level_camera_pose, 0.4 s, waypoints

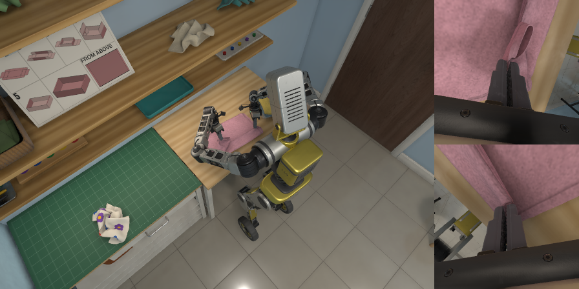R 208 1491 1001, 8 89 -44, -8 45 89, 4. L -16 1475 904, 30 90 -31, 49 -43 -76, 3. Base. Camera 2303, -2 86 50, 100 3 0
R552873500508589456492545589004 L496869476530590469549457424003 B500500500

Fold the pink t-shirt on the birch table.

R551877502508587451512548587005 L493877480533587464548452427005
